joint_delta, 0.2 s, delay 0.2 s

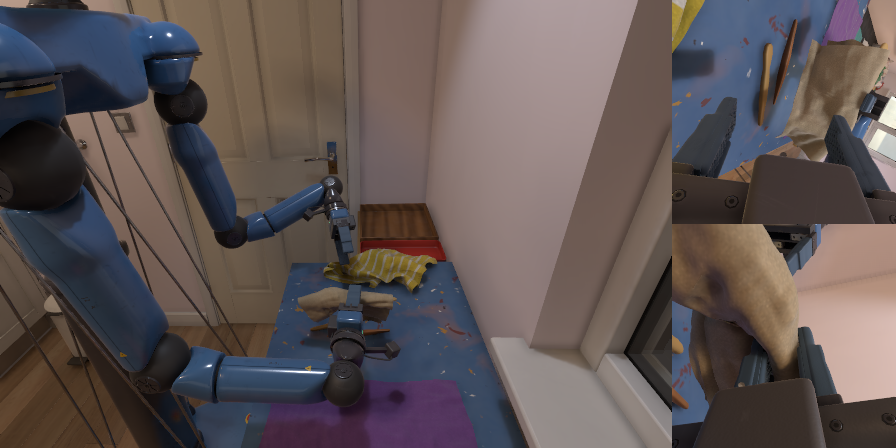R joints -1 4 83 -87 84 -3, 477 14 966, 9 100 4, 0 -4 100, 25. L joints 27 2 107 58 -110 10, 449 204 950, 21 -79 -58, 16 -56 82, 80. Torso joints 708. Base. Camera 494 -612 1504, -7 87 -48, 100 6 -5

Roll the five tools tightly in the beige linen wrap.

R500500500500500500499 B500500500
